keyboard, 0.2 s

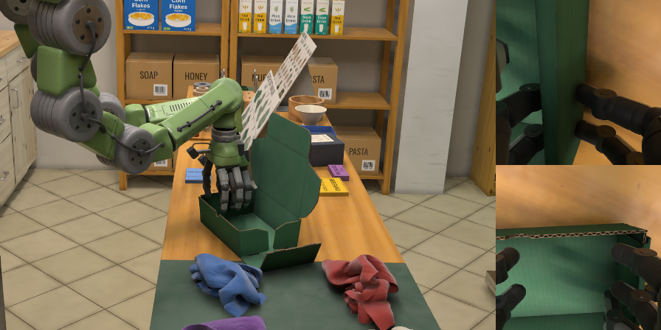R -43 663 1680, -2 100 3, -44 -3 90, 77, tips 18 -57 147, 18 36 149, -18 37 148, -18 -57 146. L -8 718 1774, 12 97 -23, -44 26 86, 4, tips 18 3 141, 18 -17 144, -18 -17 144, -18 4 142. Base. Camera 1592, 1 33 95, 100 -3 0

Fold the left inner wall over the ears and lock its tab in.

R> r1 z6 index 0 20 0 middle 0 20 -1 L> d1 x4
